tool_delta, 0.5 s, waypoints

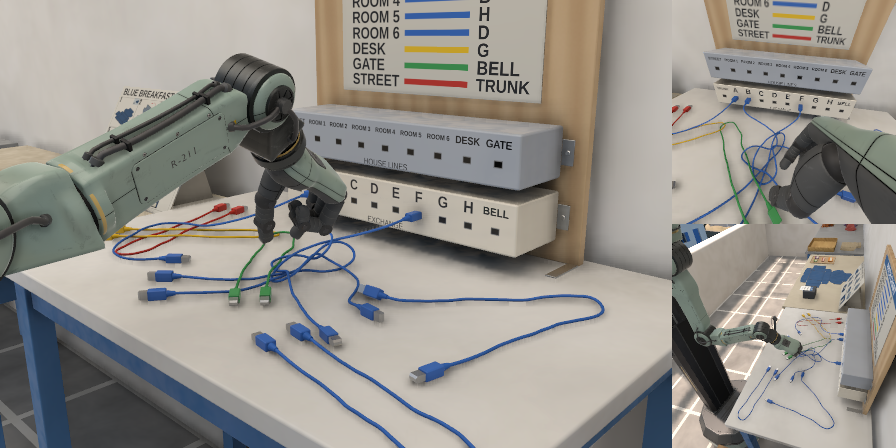R -76 270 928, -34 87 35, 81 9 58, 16, tips 19 31 148, 20 80 150, 8 53 90, -14 48 80. Base. Camera 366, 0 27 96, 100 2 0

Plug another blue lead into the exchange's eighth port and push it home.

R372596463499521487499t500501500i500500500m500500500r500500500 B500500500
